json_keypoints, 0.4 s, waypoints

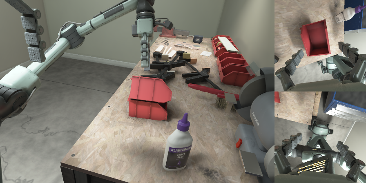R 331 39 1192, 0 0 -100, 0 -100 0, 116. L 462 441 1062, 18 -45 -88, 9 -88 47, 116. Camera 565 -151 1317, -18 85 -50, 97 25 6
{"right": {"points": [330.8, 38.6, 1312.2, 330.9, 106.8, 1192.3, 330.9, -29.2, 1192.1]}, "left": {"points": [440.4, 494.4, 1167.4, 467.6, 381.0, 1093.7, 455.7, 500.8, 1030.5]}}

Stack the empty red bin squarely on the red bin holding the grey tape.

{"right": {"points": [331.0, 38.9, 1312.1, 330.9, 106.9, 1192.1, 331.0, -29.1, 1192.1]}, "left": {"points": [455.2, 517.9, 1137.0, 487.5, 397.6, 1077.8, 477.3, 509.4, 1001.2]}}
